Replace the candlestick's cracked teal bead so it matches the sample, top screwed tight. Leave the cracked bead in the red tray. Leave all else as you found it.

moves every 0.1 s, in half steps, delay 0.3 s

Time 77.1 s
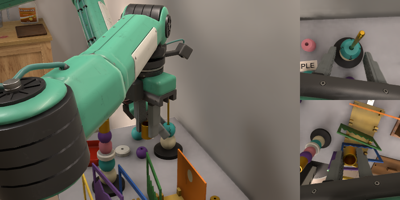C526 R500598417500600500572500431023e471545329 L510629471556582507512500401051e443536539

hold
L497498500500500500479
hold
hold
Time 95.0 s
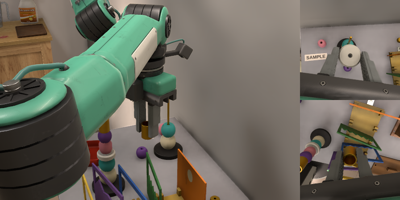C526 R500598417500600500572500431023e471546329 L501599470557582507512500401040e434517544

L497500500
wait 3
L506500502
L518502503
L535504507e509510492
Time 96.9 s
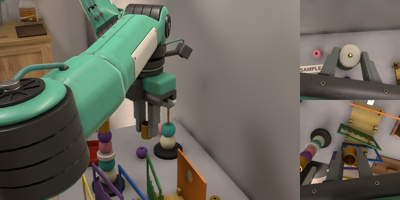C526 R499598417500600500572500431023e471546329 L512610471557582507512500401040e439525541

L497530500500500500514
L497512500
hold
hold
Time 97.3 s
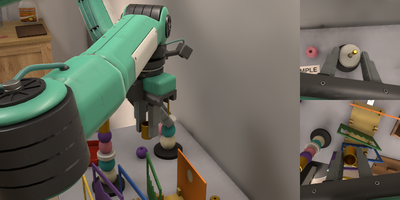C526 R500598417500600500572500431023e471546329 L512622471557582507512500401042e442532539

L496496502
L487492500
L476488499
L456482504
L445478516500500500489
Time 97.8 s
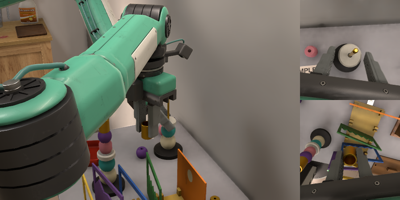C526 R499598417500600500572500431023e471546329 L512623471557582507512500401054e442533539

L451474543
L466478570
L488500581e466494557
L507524576
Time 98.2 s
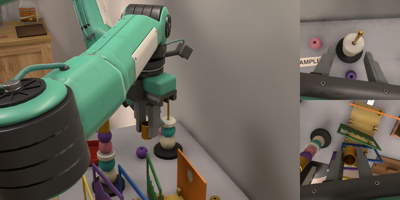C526 R500598417500600500572500431023e471546329 L504620472557582507512500401048e440530543

L523546558
L529556540
L524546524
L515528514
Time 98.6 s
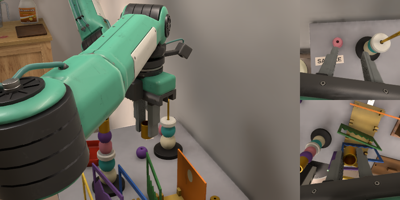C526 R499597418500600500572500431023e471546329 L501620487557582507512500401043e433528555

L505512506
hold
hold
hold
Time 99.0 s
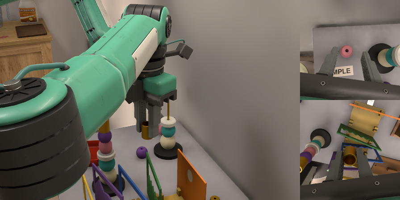C526 R500598417500600500572500431023e471546329 L506629493557582507512500401043e434535557

hold
hold
L500496500
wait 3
L502510504
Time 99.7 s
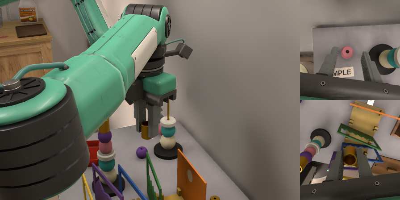C526 R499598417500600500572500431023e471546329 L507630493557582507512500401043e434535556

L505528506
L509548507
L511558506
L506550502
L500532500
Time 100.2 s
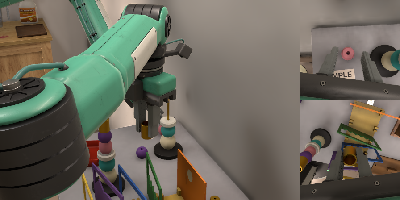C526 R499598417500600500572500431023e471546329 L508634494557582507512501401043e435537556

L499512502
hold
L497500500
L497500500500500500479
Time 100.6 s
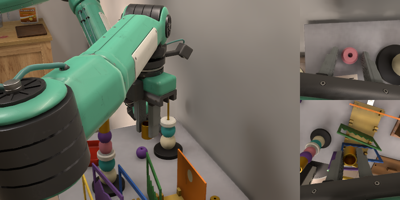C526 R500598417500600500572500431023e471546329 L509643494557582507512500401043e437545555

hold
hold
hold
L497494500
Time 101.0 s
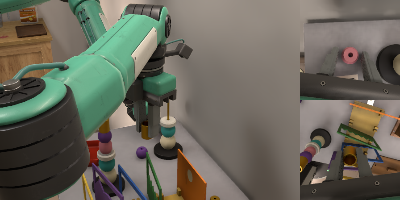C526 R499598417500600500572500431023e471546329 L509643494557582507512500401042e437545555

L497482500
L496464499
L489436491e490456503
L477414480e488436496
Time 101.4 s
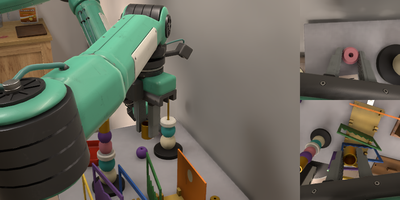C526 R500598417500600500572500431023e471546329 L509643494557582507512500401028e437545555

L463406466
L455408453
L464408442
L477408434
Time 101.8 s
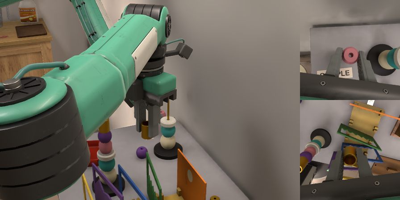C526 R499598417500600500572500431023e471545329 L506629491557582507512500401028e435536555

L491410433
L499418436
L502438451e504468462
L502460468e502480474
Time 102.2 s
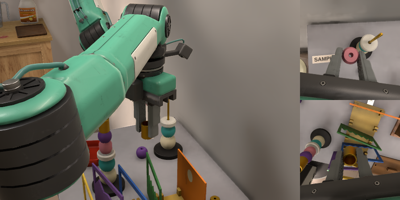C526 R499598417500600500572500431023e471546329 L500610479557582507512500401028e433524551

L501480488e501492488
L500492497
L499498502498500499500
hold
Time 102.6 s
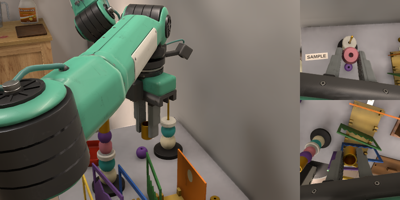C526 R499598417500600500572500431023e471546329 L501599470557582508512501401028e434516543

hold
L506500502
L518502503
L535506507
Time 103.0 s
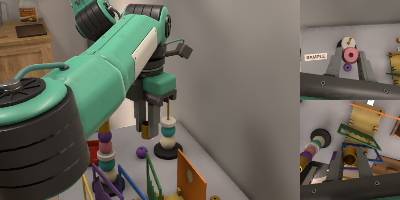C526 R500598417500600500572500431023e471546329 L501598470557582507512500401028e434516543

L545508510
L539506508
L526504505
L512508501
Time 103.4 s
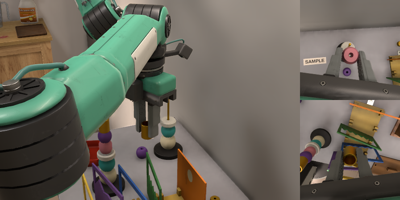C526 R499598417500600500572500431023e471546329 L505599470557582507512500401028e435518542

L502516501
L499520502
L499522502
L499534502e510518493
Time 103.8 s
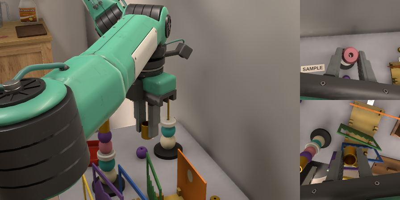C526 R499598417500600500572500431023e471546329 L512602471557582507512500401028e437521541

L497548500e515524491
L497554500
L498552503
L496538502
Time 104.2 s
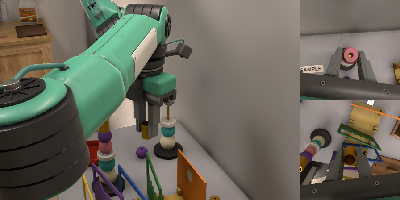C526 R499598417500600500572500431023e471546329 L512607471557582507512500401028e438524541

L497522500500500500515
L497508500
hold
hold
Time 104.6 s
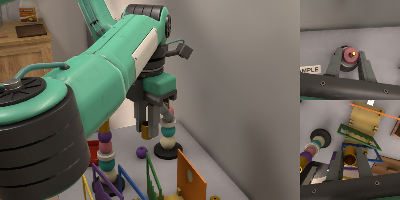C526 R500598417500600500572500431023e471545329 L512618471557582507512500401028e441529540

L494498501
L486494499
L470490497
L446494491
L425508485
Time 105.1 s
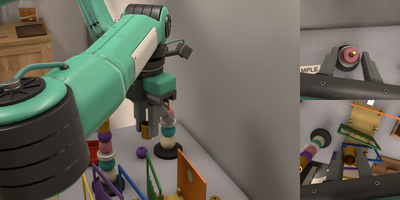C526 R499598417500600500572500431023e471545329 L512619471557582507512500401043e441530540

L427536479e507512491
L439558478e517530478
L456556481
L471536488
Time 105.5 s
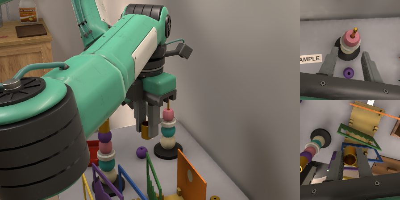C526 R499598417500600500572500431023e471545329 L502619469557582507512500401043e440529541

L485516496
hold
hold
L503512500
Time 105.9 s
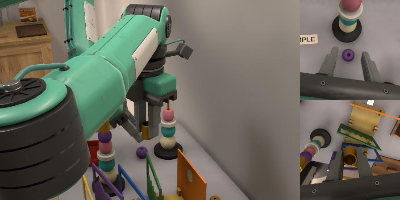C526 R500598417500600500572500431023e471546329 L493629465557582507513500401043e443534538

L507528500
L509548502
L510556503
L506548502
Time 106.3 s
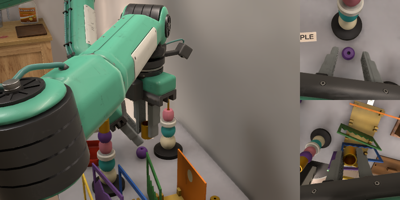C526 R499597417500600500572500431023e471545329 L492632465557582507512500401043e443535537

L502530501
L499514502
hold
hold
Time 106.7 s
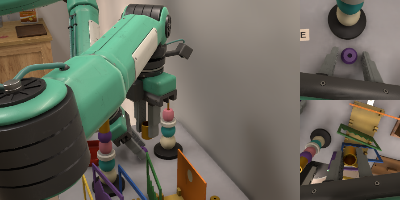C526 R500598417500600500572500431023e471546329 L495642465557582507513500401043e446543536

L497498500500500500481
hold
hold
hold
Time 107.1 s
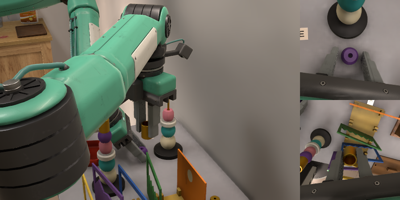C526 R499598417500600500572500431023e471546329 L495643465557582507513500401043e446545535

L497496500
L497486500500500500494
L499470502
L500446503
L504424505e485446509
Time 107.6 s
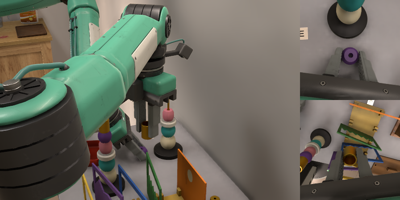C526 R500598417500600500572500431023e471546329 L494643465557582507513500401030e446545535

L507408508e480436513
L513402510e476434514
L516398512
L517400513
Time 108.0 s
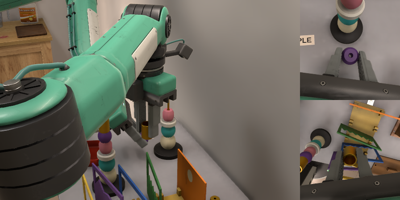C526 R500598417500600500572500431023e471546329 L495631466557582507512500401030e444537537

L516404512
L514414511
L510436510
L505460506
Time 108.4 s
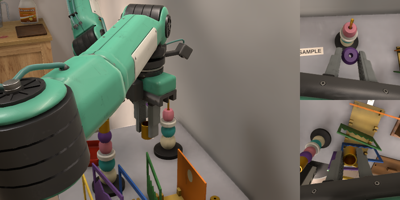C526 R499598417500600500572500431023e471546329 L498613468556582507512500401030e438524541

L502480504
hold
hold
L497500500
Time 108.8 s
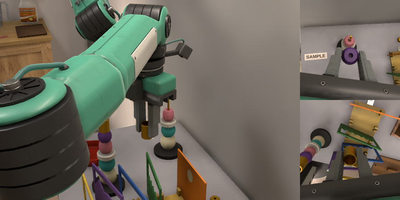C526 R499598417500600500572500431023e471546329 L501598469557582507512500401030e434517543

hold
hold
hold
L497500500
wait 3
L506500505
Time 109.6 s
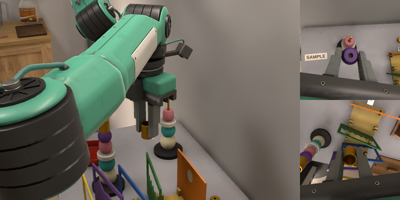C526 R499598417500600500572500431023e471546329 L501599469557582507512500401030e434517543

L518502506
L535504507e509510492
L545506507
L539504508
L525504507500500497500
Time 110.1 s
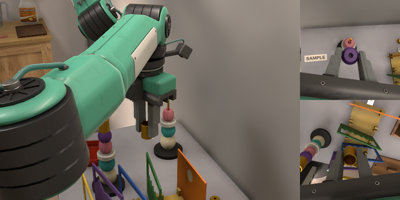C526 R499598417500600500572500431023e471546329 L503599470556582507513500401030e435518543

L512508504
L502516501
L497520500
L497522500
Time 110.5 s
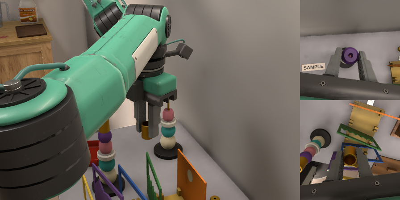C526 R500598417500600500572500431023e471546329 L511601471557582507513500401030e436520541

L499528502
L499534502
L497532500
L496522502500500500515
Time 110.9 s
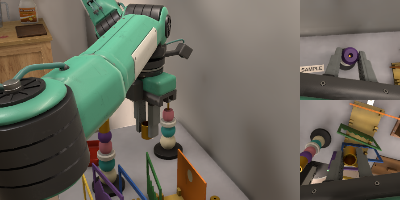C526 R499598417500600500572500431023e471546329 L512605471557582507513500401030e438523541

L496510502
hold
hold
hold
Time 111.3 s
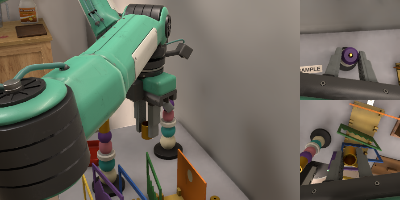C526 R500598417500600500572500431023e471546329 L512611471557582507513500401038e439526541

L486494499e498494499
L471490498e494486501
L455494496501500496500
L448506495501500488540
L464538498501500478540
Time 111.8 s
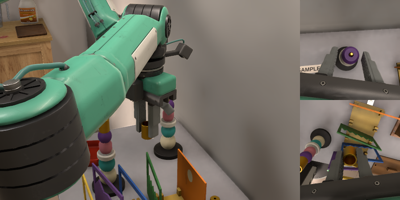C526 R500598417500600500572500431023e471546329 L511612471557582507513500401045e439526541

L484568501503500470540
L496582499504500465519
L498578499504500465500
L498560499502500474500
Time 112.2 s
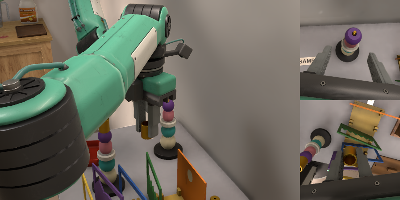C526 R499597417500600500572500431023e471546329 L503614470564577508513500401079e439526541

L498538499503502482500
L497514500
L497504500500500497500
hold
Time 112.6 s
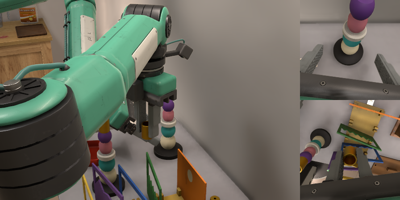C526 R500598417500600500572500431023e471546329 L502629470578562510513500401098e445541537

hold
hold
hold
L499496502
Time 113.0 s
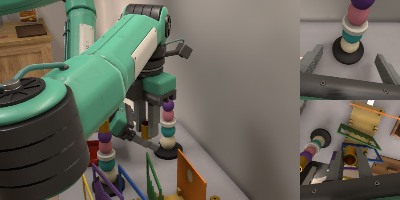C526 R499598417500600500572500431023e471546329 L502632470581557510512500401098e445544537

hold
hold
L499498502
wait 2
R501494516500498500500 L506504502
R504488534500494500500 L515514504
R512480563500490500500 L526528505
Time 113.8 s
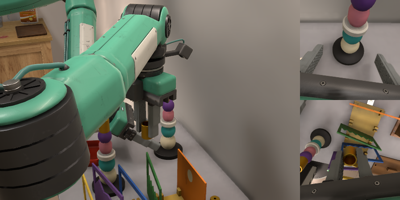C526 R499598417500600500572500431023e471546329 L503632470581557510512500401098e445544537

R517474586500486500500 L534536506
R520472601500482500500 L531534506
R521470607500482497500e541478605 L525526504e500536500
R521468610500482497500e534480610 L516518502e502538507
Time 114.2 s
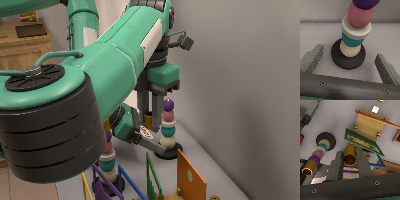C526 R502595426500600500575500434023e475544335 L507636470581558510512500401098e446546536

R521466610501482498500e528482610 L510514503500500500460e495536509
R523468608502482501500e521486610 L506506502500500500460
R522472603501482498500e515490608 L500500500500500500460
R517488586501486498500e510500591 L497498500501500498490
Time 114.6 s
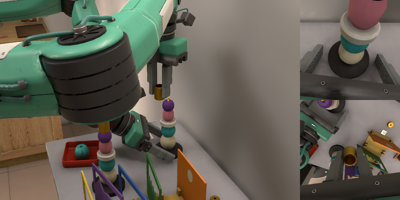C526 R506590446500600499582499443023e483540356 L512642471581558510512500401098e447553536

R512508563501490498500e506504568 L497498500501500498490
R506524532 L497498500500500500490
R501530511
R497520500
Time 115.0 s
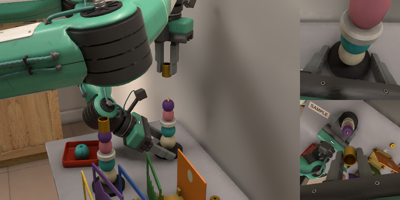C526 R511585468500600499589500455023e486538377 L513643471581557510513500401076e447555537

hold
hold
hold
hold
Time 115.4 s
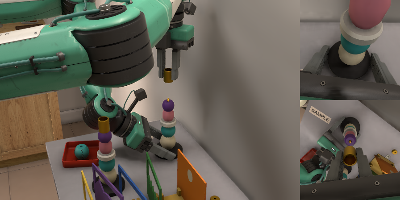C526 R512590471500600500590500456023e487540381 L513643471581557510512500401076e446555537

hold
R500514500
R500530500
R498544499
R498544499
R497534500
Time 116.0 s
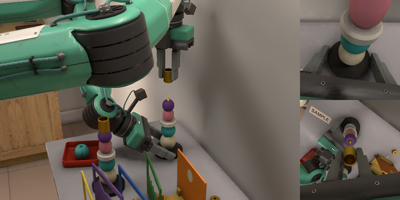C526 R512591471500600500590500456023e487540381 L513643471581557510512500401076e446555537

R499522502
R497512500
R497510500
hold
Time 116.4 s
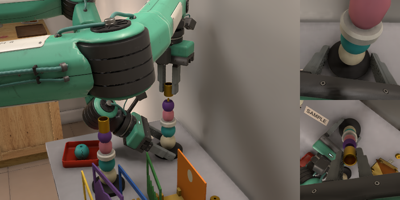C526 R512601471500600500590500456023e488545381 L513643471581557510512500401076e446555537

hold
hold
R499500502500548500500
R499500502500598500500
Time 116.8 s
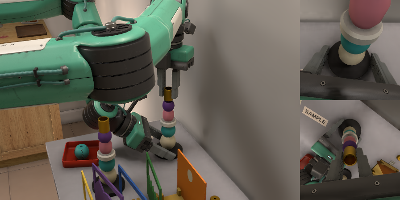C526 R512603471500600500590499456023e488546381 L513643471581557510512500401076e446555537

R499500502500624500500
R499500502498626499500e498488506
R499500502498626499500
R499500502498626499500
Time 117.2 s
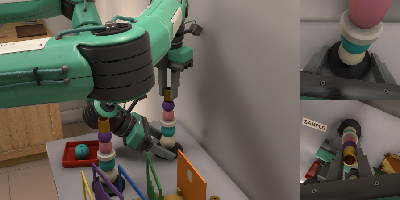C526 R512603471500600500570500429023e488546381 L513643471581558510512500401076e446555537

R499500502498624499500
R499500502498624499500
R499500502498624499500
R499500502498626499500e498486506
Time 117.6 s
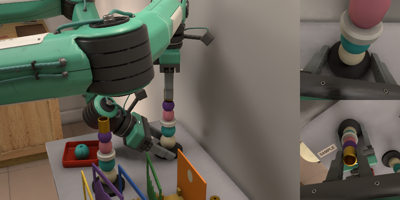C526 R512603471500600500488500401023e488544381 L513643471581558510512500401076e446556537

R500500500498626499500
R500500500498616499500
R498500499498574499500
R497502500498522499511
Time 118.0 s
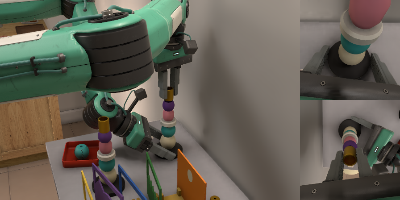C526 R512603471500600500415500448023e487542382 L513643471581558510512500401076e446555537

R499502502498456499500
R500500500499404502500
R498496499499380502500 L497498500500500500500
R497496498500376500500e502510501
